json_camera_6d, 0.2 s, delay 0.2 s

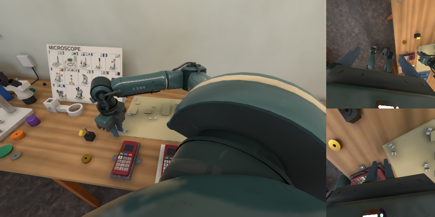R -184 94 552, 1 74 68, 37 -63 68, 19. L -423 68 170, 0 73 68, 55 -57 61, 110. Base. Head -57 43. Camera 1286, 0 -73 -68
{"right": {"position": [-0.184, 0.094, 0.552], "rotation": [-0.931, -0.241, 0.274, 0.365, -0.633, 0.683], "gripper": 0.019}, "left": {"position": [-0.423, 0.068, 0.170], "rotation": [-0.838, -0.373, 0.398, 0.545, -0.572, 0.613], "gripper": 0.110}, "base": [0.000, 0.000, 0.000], "head": [-0.994, 0.751]}

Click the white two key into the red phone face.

{"right": {"position": [-0.196, 0.072, 0.593], "rotation": [-0.964, 0.180, -0.198, -0.267, -0.660, 0.702], "gripper": 0.019}, "left": {"position": [-0.423, 0.068, 0.170], "rotation": [-0.838, -0.372, 0.398, 0.545, -0.572, 0.613], "gripper": 0.110}, "base": [0.000, 0.000, 0.000], "head": [-0.992, 0.750]}
